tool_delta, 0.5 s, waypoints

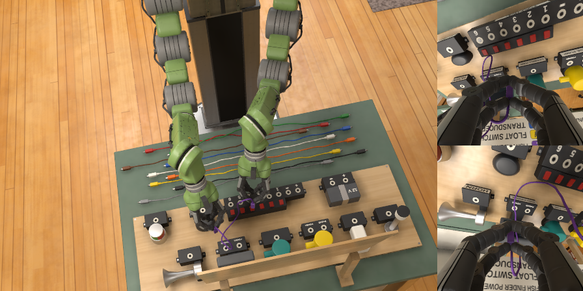R -122 1306 487, 18 92 -35, 89 0 45, 0, tips 18 -2 146, 18 6 147, -18 8 147, -18 -7 147. L 3 1306 567, -5 92 -39, 99 0 -13, 0, tips 18 3 146, 18 -5 147, -18 -8 146, -18 7 146. Base. Camera 1496, -7 87 49, 100 8 0

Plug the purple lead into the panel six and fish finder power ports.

R490551563497498493500t500533475i500453458m500452460r500547461 L558429529509503519500t500467475i500549457m500545462r500455462 B500500500
